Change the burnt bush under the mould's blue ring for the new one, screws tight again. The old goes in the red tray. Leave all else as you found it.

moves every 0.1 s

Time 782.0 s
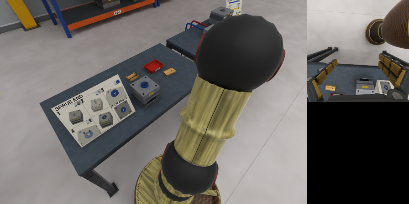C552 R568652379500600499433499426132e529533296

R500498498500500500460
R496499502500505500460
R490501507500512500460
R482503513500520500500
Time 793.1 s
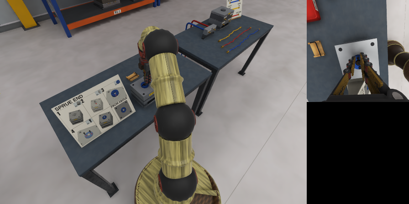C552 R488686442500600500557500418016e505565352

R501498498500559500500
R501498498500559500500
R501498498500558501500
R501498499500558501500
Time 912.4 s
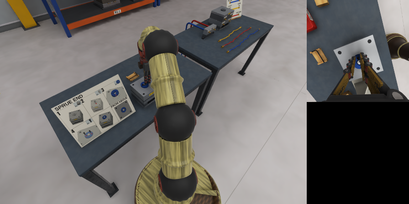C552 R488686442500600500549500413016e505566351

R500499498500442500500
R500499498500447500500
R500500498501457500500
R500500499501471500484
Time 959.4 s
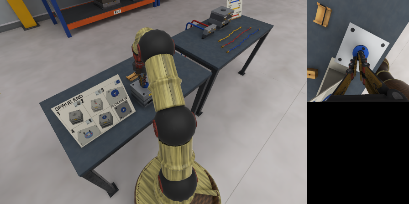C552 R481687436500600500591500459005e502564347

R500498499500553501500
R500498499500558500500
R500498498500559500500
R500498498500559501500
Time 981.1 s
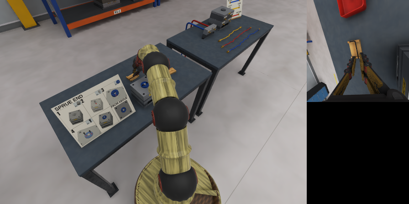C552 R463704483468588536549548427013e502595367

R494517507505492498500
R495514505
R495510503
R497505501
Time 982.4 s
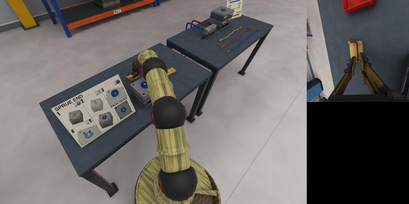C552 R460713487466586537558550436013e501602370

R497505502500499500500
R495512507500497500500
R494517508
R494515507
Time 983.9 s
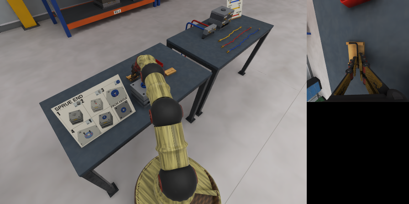C552 R457722491466587536560550437007e499613374

hold
hold
hold
R500497499
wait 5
R501497498
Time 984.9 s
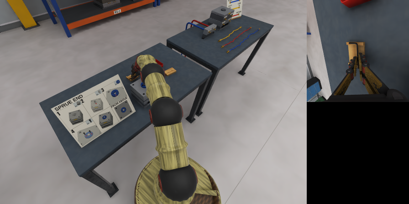C552 R457721491466587536560550437005e499613374

hold
hold
hold
R500487498
R500475498
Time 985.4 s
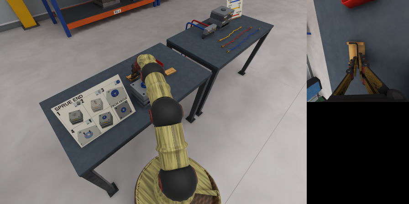C552 R457719491465586536559550437005e500612373

R502462496497503499500
R504459491492506498500
R505456488488510496500
R507456485484514494500
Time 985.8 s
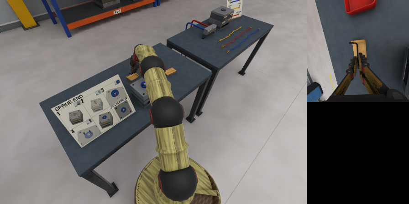C552 R458705489470590531555543429005e499602372

R508453483482517491500
R510450482481519490500
R510452482483519489500
R509457482485518490500
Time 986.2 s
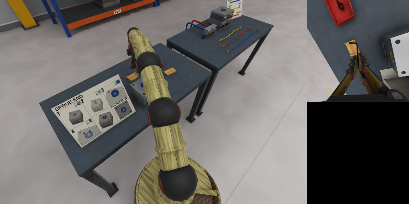C552 R462684482490599511536515408005e495598372

R509464482487519491500
R510471480490521493500
R512482476493525496500
R514489472496530498500
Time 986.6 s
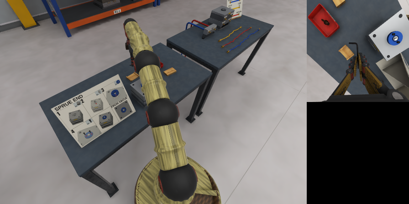C552 R466675474499600501505501400005e494597372

R516494469498535499500
R516496469499536500500
R513498472498532502500
R510498478496526504500
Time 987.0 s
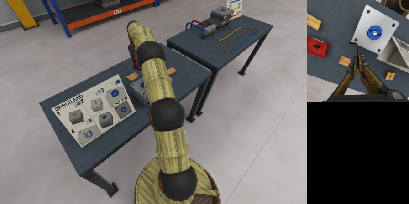C552 R471674465498600500463500407005e497582364

R507498485493518507500
R504498489492512510500
R504498490490509513500
R503497490489508515500
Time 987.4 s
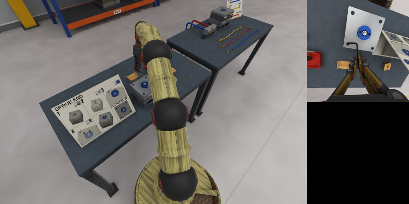C552 R474674459482598489444481419005e503581365

R504496489487509516500
R503495489486510517500
R503496488484510518500
R504496488484510517500
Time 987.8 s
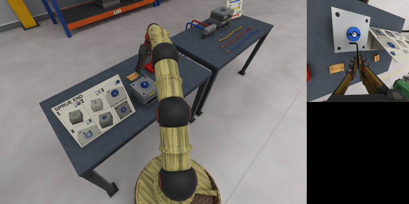C552 R474673455458587475442453434005e511586369

R504497489483509516500
R503496488483508516500
R503497489484507515500
R504496490486506513500
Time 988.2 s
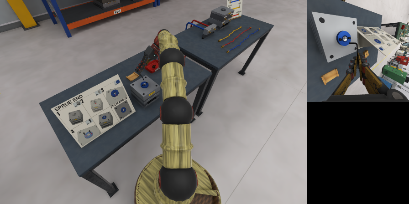C552 R476672451438569463447428454005e518595374

R503496491487505511500
R502496492488504510500
R501498492489504508500
R502500493491503507500
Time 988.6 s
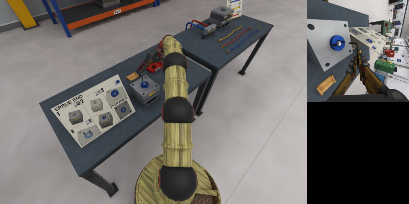C552 R476671449429556458454417469005e522602377

R502505495494502505500
R501510496
R499511497499500501500
R499508498
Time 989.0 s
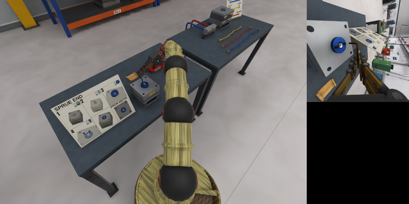C552 R477676448425550456457413474005e524607379

R500504498
R500501498
hold
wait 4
R500499497
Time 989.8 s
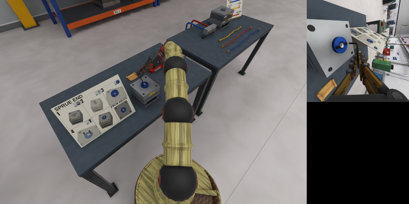C552 R477677448426550456457413474005e524608379

hold
hold
hold
hold
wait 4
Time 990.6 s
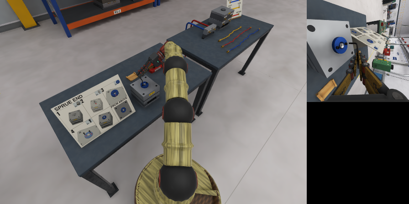C552 R477677448426550456457413474005e524608379

R499500499499498500500
R498503499499497500500
R497506499499497500500
R498504498500498500500
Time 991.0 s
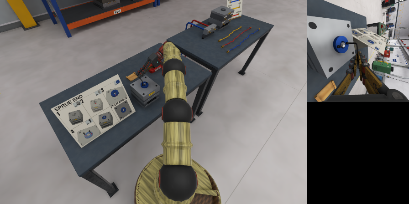C552 R476679449427549452458413474005e523612381

R499502498
R500500497
R501501498
R500501498
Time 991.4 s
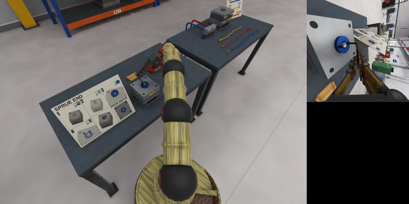C552 R476681449428550452458413473005e523614381

R498500498500496500500
R497499498500494500500
R500499498500502500500
R504499499501511500500
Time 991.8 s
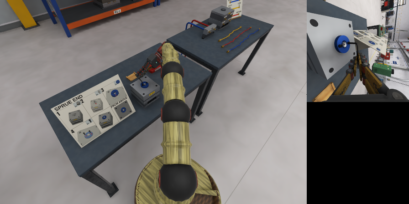C552 R476681448428549451458413475005e522617382

R504498498502507500500
R500498496501497500500
R496500497500491500500
R496500498500492500500
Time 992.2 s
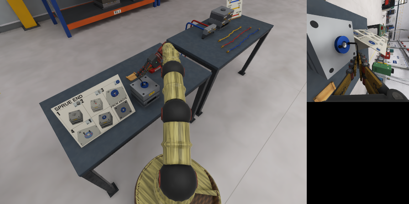C552 R475681449429549449459413473005e522616382

R502500499501502500500
R506499500502510501500
R505498499502507501500
R500499498501498500500
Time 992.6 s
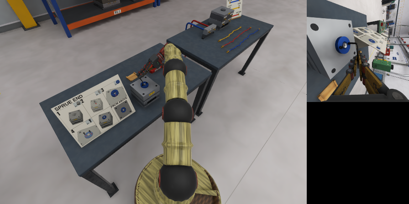C552 R476681450426549454458413475005e523612381

R496500498500495499500
hold
hold
hold
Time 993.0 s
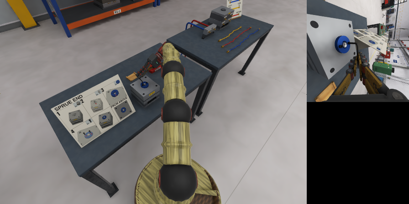C552 R476681449428550451458413474005e522616382

hold
hold
R500493498
R500487498
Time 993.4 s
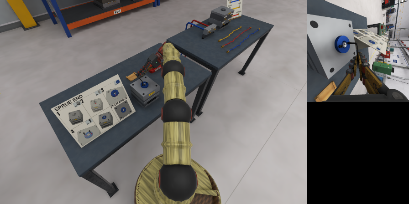C552 R475680449428550452458413474005e522615381

R501486497
hold
hold
hold
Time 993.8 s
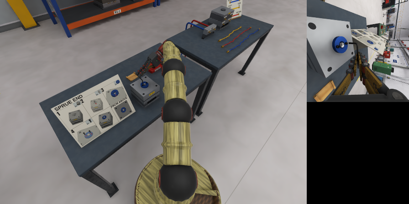C552 R476678449428550452458413473005e523612381

hold
hold
hold
hold
R500498498
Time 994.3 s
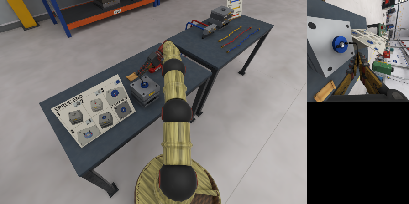C552 R476678449428550452458413473005e523612381

hold
R500500498500500502500
R500501497499500504500
R500503497499500505500
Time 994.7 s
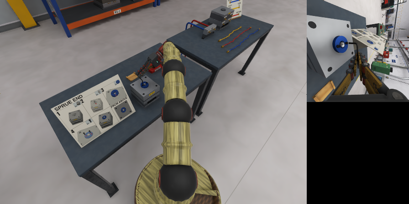C552 R476678449427549452459413473005e523614381

R500503498
R499503498
R499501497
R500500497500500500500
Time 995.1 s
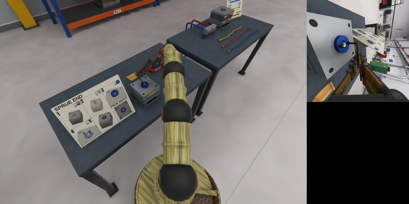C552 R476680449425545451463411474005e523616382

R500500498
R497500498500495500500
R494499498500491500500
R497500498500498500500
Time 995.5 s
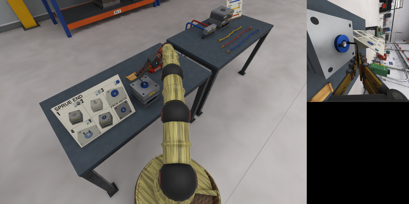C552 R475681449428546448464411473005e521623384

R504499498500510501500
R509498497501517501500
R506498495501508500500
R499499495501495500500
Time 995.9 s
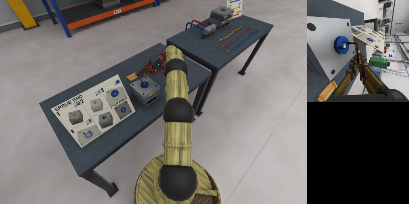C552 R476681449421544457462410477005e525612381

R494500497500486499500
R494500498499486500500
R501499498500499500500
R508498500501514501500
